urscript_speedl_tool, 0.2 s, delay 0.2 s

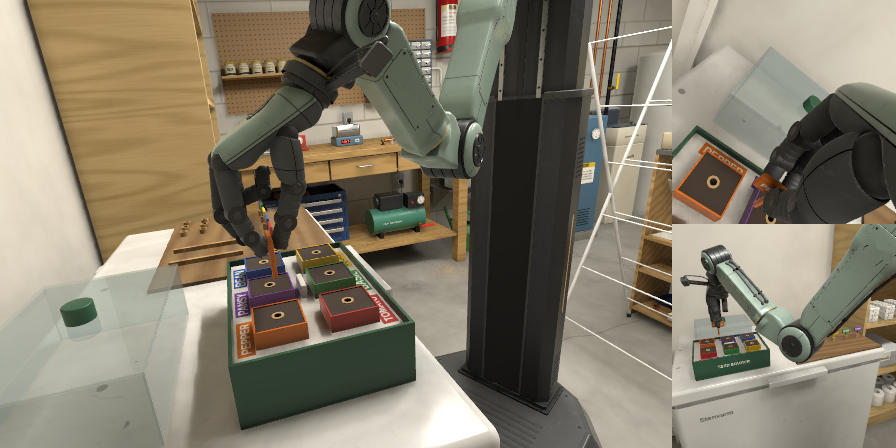R -90 137 403, 0 100 1, -96 0 -27, 3, tips 20 44 149, 31 66 150, 9 66 150, -14 49 73. Base. Camera 297, -2 30 95, 100 8 0

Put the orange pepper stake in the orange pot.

speedl(in_tool([0.046, 0.002, 0.032, 0.00, 0.00, 0.00]), a=5)
rq_move(255)
set_thumb([0.000, 0.000, 0.000])
set_index([0.000, 0.000, 0.000])
set_middle([0.000, 0.000, 0.000])
set_ring([0.000, 0.000, 0.000])
set_base([0.000, 0.000, 0.00])
